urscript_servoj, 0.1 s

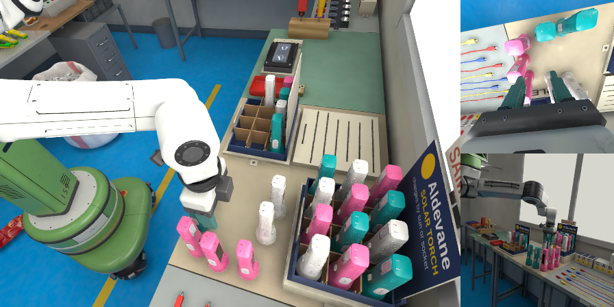R joints 87 92 -108 101 89 -72 34, 718 -387 171, 1 0 -100, 34 94 0, 51. Torso joints 515. Base. Camera 786 -618 630, -5 63 -78, 99 -6 -11
servoj([1.5110, 1.6105, -1.8820, 1.7709, 1.5481, -1.2520, 0.6020])
rq_move(118)
set_torso([0.515])
set_base([0.000, 0.000, 0.0000])

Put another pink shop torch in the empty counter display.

servoj([1.5399, 1.6064, -1.8873, 1.6969, 1.5609, -1.2531, 0.4989])
